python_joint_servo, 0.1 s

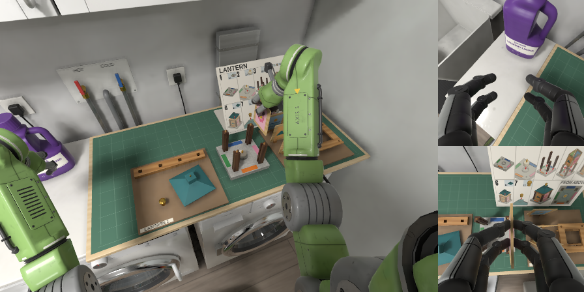R joints 10 5 80 45 143 125 -152, 645 -261 258, 51 4 -86, 18 -98 6, 0, tips 18 -5 146, 18 8 146, -18 7 146, -18 -7 146. L joints 25 -17 82 63 130 116 -113, 531 458 200, 41 40 -82, 70 -71 0, 50, tips 18 33 146, 18 -33 146, -18 -33 147, -18 33 146. Torso joints 733. Base. Camera 111 -13 709, 65 -11 -75, -17 -98 0
right.servo_j([0.169, 0.091, 1.394, 0.794, 2.502, 2.188, -2.646])
right.gripper.move(0.000)
right.move_thumb(0.018, -0.005, 0.146)
right.move_index(0.018, 0.008, 0.146)
right.move_middle(-0.018, 0.007, 0.146)
right.move_ring(-0.018, -0.007, 0.146)
left.servo_j([0.433, -0.303, 1.425, 1.105, 2.277, 2.018, -1.965])
left.gripper.move(0.050)
left.move_thumb(0.018, 0.033, 0.146)
left.move_index(0.018, -0.033, 0.146)
left.move_middle(-0.018, -0.033, 0.147)
left.move_ring(-0.018, 0.033, 0.146)
torso.move(0.733)
base.move(0.000, 0.000, 0.000)

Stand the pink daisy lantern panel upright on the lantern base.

right.servo_j([0.170, 0.076, 1.368, 0.812, 2.537, 2.156, -2.638])
right.move_thumb(0.018, 0.020, 0.130)
right.move_index(0.018, -0.030, 0.120)
right.move_middle(-0.018, -0.029, 0.121)
right.move_ring(-0.018, 0.030, 0.120)
left.servo_j([0.433, -0.304, 1.426, 1.106, 2.277, 2.018, -1.965])
left.gripper.move(0.049)
left.move_thumb(0.019, 0.032, 0.146)
